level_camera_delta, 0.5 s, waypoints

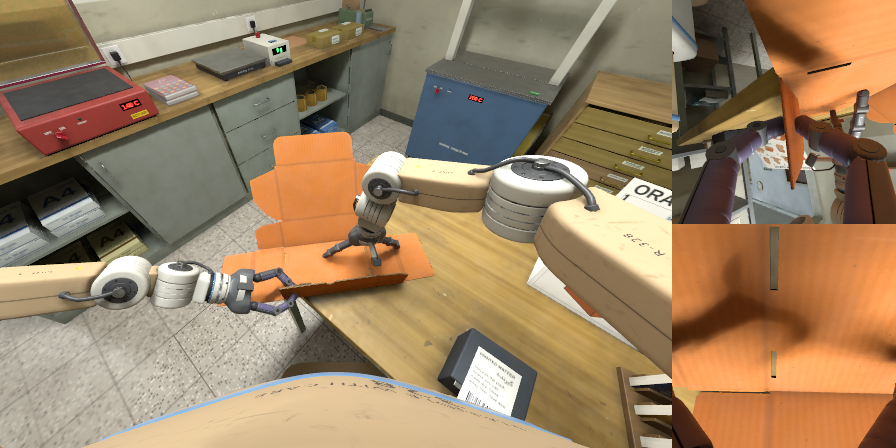R 74 575 349, -3 99 14, -99 -1 -15, 126, tips 0 -102 126, 0 103 128. L -100 534 208, 83 54 13, -5 -15 99, 3, tips 0 16 143, 0 -3 142. Base. Head 0 52. Camera 1431, 0 78 62, 100 0 0

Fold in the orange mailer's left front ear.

R501511498500499499500t500505504i500490507 L490498501504502502551t500525503i500468503 B500500500
